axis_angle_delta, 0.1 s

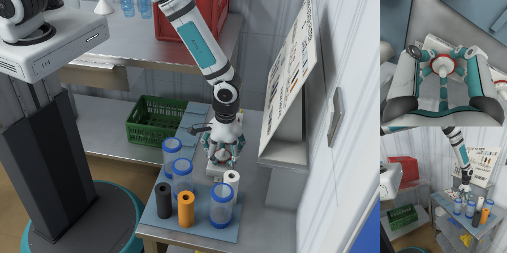R 623 144 47, 0 0 -100, 18 98 0, 54, tips 0 -34 147, 32 -11 146, 20 28 146, -21 29 146, -35 -11 146. Base. Camera 920 -559 807, -39 66 -65, 86 50 -1

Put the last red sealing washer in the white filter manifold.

position: 0.0 0.0 0.0; rotation: 0.99 -0.05 0.10 0.2; gripper: 5.4; thumb: 0.0 -0.1 0.0; index: 0.1 0.0 0.0; middle: 0.0 0.1 0.0; ring: 0.0 0.1 0.0; little: -0.1 0.0 0.0
